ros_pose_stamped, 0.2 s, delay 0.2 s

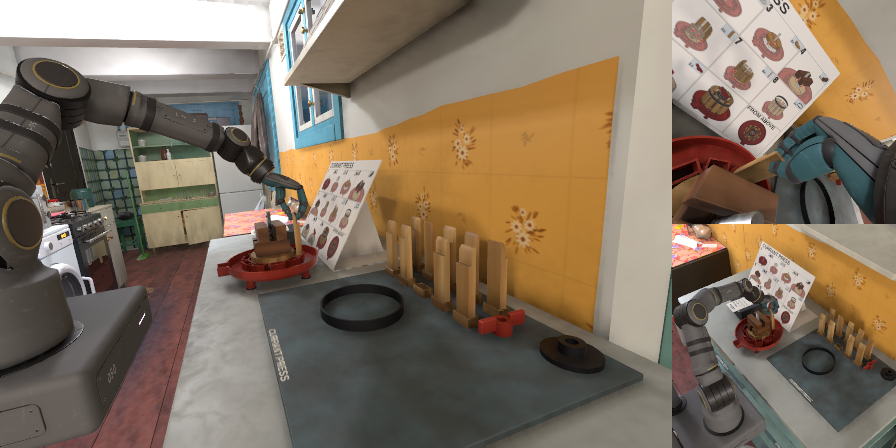R 493 295 148, 8 -5 -100, 97 -21 9, 4, tips 12 31 104, 18 48 105, 4 47 105. Base. Camera 353 -484 282, 29 93 -20, 95 -31 -8
pose: {position: {x: 0.4927, y: 0.2949, z: 0.1484}, orientation: {x: 0.776, y: 0.628, z: 0.014, w: 0.045}}
gripper: {position: 0.0035}
thumb: {thumb_x: 0.0125, thumb_y: 0.0314, thumb_z: 0.1044}
index: {index_x: 0.0177, index_y: 0.0478, index_z: 0.1049}
middle: {middle_x: 0.0037, middle_y: 0.0473, middle_z: 0.1052}
base: {forward: 0.0000, left: 0.0000, turn_left: 0.000}

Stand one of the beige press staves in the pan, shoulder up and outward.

pose: {position: {x: 0.4929, y: 0.2950, z: 0.1487}, orientation: {x: 0.776, y: 0.629, z: 0.014, w: 0.045}}
gripper: {position: 0.0093}
thumb: {thumb_x: 0.0126, thumb_y: 0.0281, thumb_z: 0.1047}
index: {index_x: 0.0178, index_y: 0.0509, index_z: 0.1051}
middle: {middle_x: 0.0036, middle_y: 0.0508, middle_z: 0.1053}
base: {forward: 0.0001, left: 0.0000, turn_left: 0.000}
